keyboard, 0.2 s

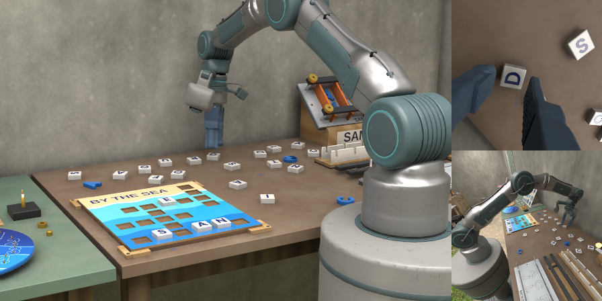R -34 484 1853, -4 98 -18, -21 -18 -96, 37. Base. Camera 528, 0 26 97, 100 0 0

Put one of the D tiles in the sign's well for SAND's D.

> a1 f8 s1 q1
